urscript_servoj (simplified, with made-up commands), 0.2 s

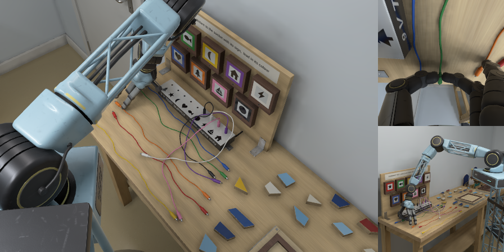R joints 44 77 31 90 -39 17 -126, 761 -175 29, 24 25 -94, -62 78 5, 5, tips 0 -17 157, 30 101 173, 0 11 160, -30 96 175. Torso joints 822. Base. Camera -302 -284 1156, 60 -6 -80, -10 -99 0
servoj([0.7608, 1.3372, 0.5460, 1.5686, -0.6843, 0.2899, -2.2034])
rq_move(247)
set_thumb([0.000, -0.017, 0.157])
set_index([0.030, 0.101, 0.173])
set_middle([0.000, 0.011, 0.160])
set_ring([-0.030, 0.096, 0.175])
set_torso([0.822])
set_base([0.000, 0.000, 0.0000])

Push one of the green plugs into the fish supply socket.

servoj([0.7381, 1.3129, 0.5209, 1.5801, -0.6881, 0.2888, -2.1859])
rq_move(255)
set_thumb([0.000, -0.009, 0.153])
set_index([0.030, 0.098, 0.174])
set_middle([0.000, -0.002, 0.153])
set_ring([-0.030, 0.098, 0.174])
